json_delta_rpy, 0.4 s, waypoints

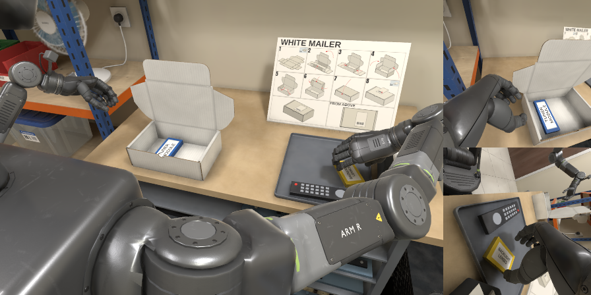R 570 -419 911, 46 19 -87, -39 92 0, 65, tips 15 7 124, 21 87 126, 4 87 126, -13 88 122, -27 89 109. L 510 302 1043, 4 -67 -74, -100 -6 0, 31, tips 15 -24 124, 21 -70 126, 4 -70 125, -13 -70 121, -28 -73 109. Base. Camera -103 -316 1470, 72 31 -62, 34 -94 -7

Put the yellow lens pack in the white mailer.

{"right": {"position": {"x": 0.4, "y": 1.0, "z": -40.4}, "thumb": {"thumb_x": 0.1, "thumb_y": 0.3, "thumb_z": 0.0}, "index": {"index_x": 0.0, "index_y": -0.2, "index_z": 0.0}, "middle": {"middle_x": 0.0, "middle_y": 0.2, "middle_z": 0.0}, "ring": {"ring_x": 0.0, "ring_y": -0.1, "ring_z": 0.0}, "little": {"little_x": -0.2, "little_y": 1.3, "little_z": -0.1}}, "left": {"position": {"x": 0.2, "y": -0.1, "z": -0.2}, "thumb": {"thumb_x": 0.1, "thumb_y": 0.0, "thumb_z": -0.2}, "index": {"index_x": -0.1, "index_y": 0.4, "index_z": -0.6}, "middle": {"middle_x": 0.0, "middle_y": -0.3, "middle_z": -0.2}, "ring": {"ring_x": 0.0, "ring_y": 0.1, "ring_z": 0.0}, "little": {"little_x": 0.0, "little_y": 0.2, "little_z": 0.0}}, "base": {"forward": 0.0, "left": 0.1, "turn_left": 0.0}}
